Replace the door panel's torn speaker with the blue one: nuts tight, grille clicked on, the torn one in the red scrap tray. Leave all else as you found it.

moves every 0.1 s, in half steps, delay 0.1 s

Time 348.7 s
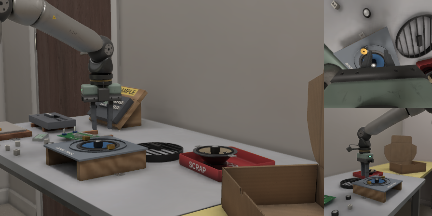C509 R454577640500600500595500531034e394488576

R604500534500474500500
R603500535500472500500
R602504534501472498500
R590514530501476498500
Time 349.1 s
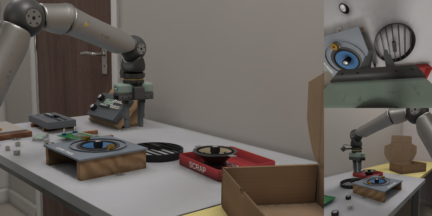C509 R477577647500600499587501549034e411496586

R574522526500482500500
R544530516500488500500
R516532505501492498500
R502520501
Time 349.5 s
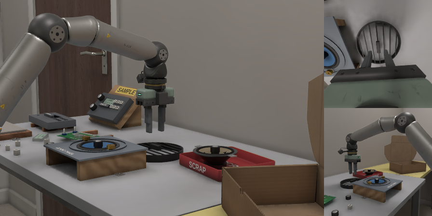C509 R491583651500600499580501559034e424506593

R500508500
hold
hold
R500512500
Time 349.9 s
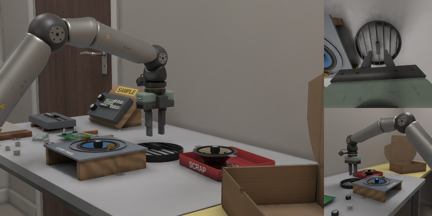C509 R491584651500600500580500560034e424506593

R500524500
R500532500
R500536500
R500530500
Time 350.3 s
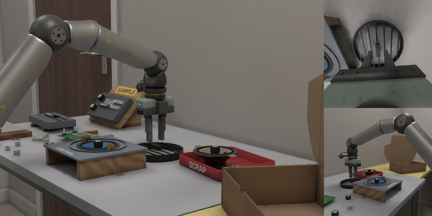C509 R491590651500600500580500560034e425507594

R500522500
R500514500
R500510500
hold
